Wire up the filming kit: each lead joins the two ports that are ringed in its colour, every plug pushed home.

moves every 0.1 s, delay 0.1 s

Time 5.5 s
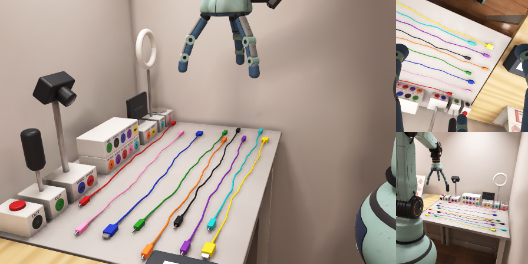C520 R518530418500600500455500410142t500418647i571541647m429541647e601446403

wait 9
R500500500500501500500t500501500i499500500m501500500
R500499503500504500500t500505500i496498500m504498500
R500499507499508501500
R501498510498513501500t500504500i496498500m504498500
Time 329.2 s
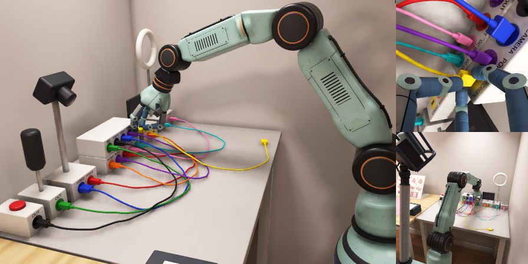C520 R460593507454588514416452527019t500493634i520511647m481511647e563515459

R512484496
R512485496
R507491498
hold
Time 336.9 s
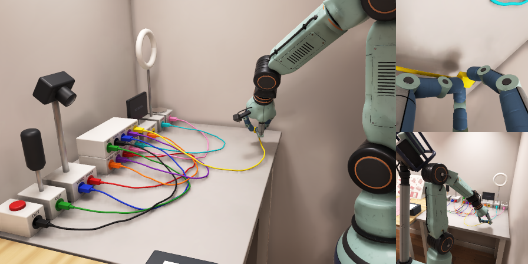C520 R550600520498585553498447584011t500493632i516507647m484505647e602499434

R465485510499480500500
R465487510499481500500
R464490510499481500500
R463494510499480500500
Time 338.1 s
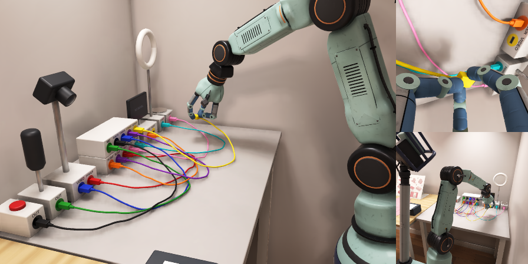C520 R502592532462587531433451555011t500493632i516507647m484505647e581505454

R465517509500481499500
R462518509500483499500
R460517509500485500500
R466513506500490501500
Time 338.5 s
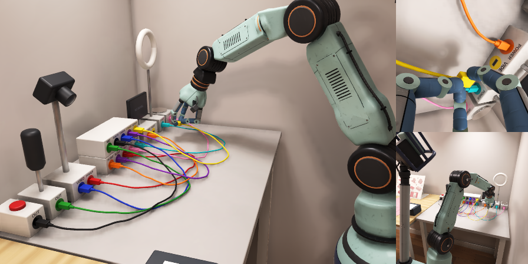C520 R486599536456588520419452535011t500493632i516507647m484505647e570513465

R476507503500495501500
R488503501
hold
hold
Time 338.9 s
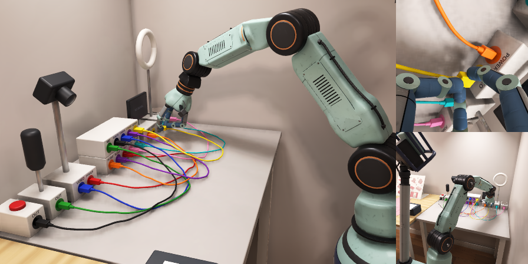C520 R475603537454588515417452527011t500493632i516507647m484505647e563520471

hold
hold
hold
R499503499500500499500
R497506498501500499500
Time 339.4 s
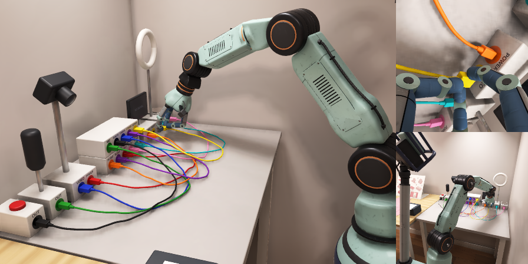C520 R475603537454587515417452527011t500493632i516507647m484505647e563520471

R495507497502500499500
R496506498502500498500
R496505499501501499500
R496503500
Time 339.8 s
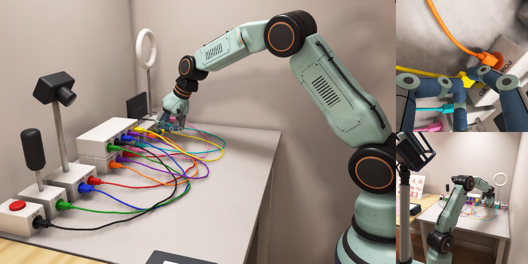C520 R473606537456588517416453526011t500493632i516507647m484505647e562521471

R495501501
R495501502
R495501502
R495499501
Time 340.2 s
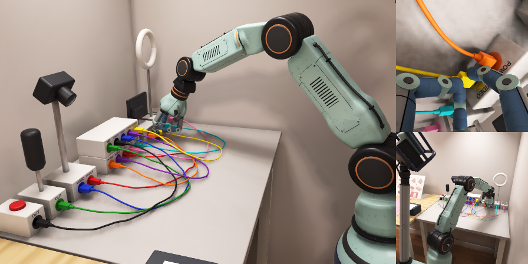C520 R471607537456588517416453527011t500493632i516507647m484505647e560522472

R494499501
R494500502
hold
Ri483496492m517497492
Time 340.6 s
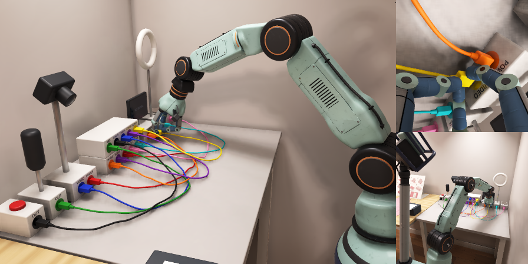C520 R470607537456588517416453527012t500491632i516505647m484504647e559523472

hold
hold
R495500502
R493500503
R492500503
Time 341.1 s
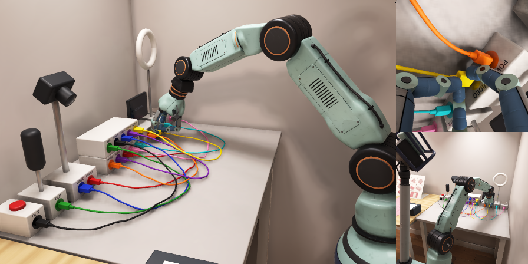C520 R470606537456588517416453526012t500491632i516505647m484503647e559523473

R491500503
hold
hold
hold
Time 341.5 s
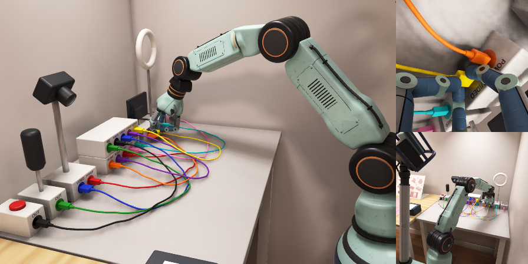C520 R468607538457588517416453527012t500490633i516505647m484503647e558524473

R494499502
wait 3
R496500502
R498500501
R501500500
R502500499
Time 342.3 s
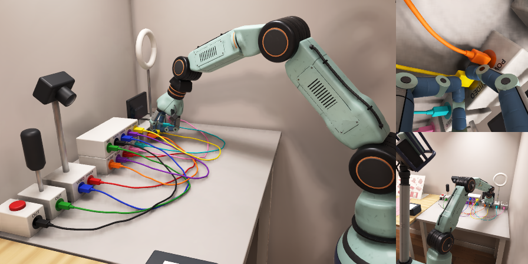C520 R469607538456588517416453526012t500491633i516505647m484503647e558524473

R502500499
hold
Rm517496492
Rt500502499
Rt500499500i504502500m496503500
Rt500499500i507504500m490506500
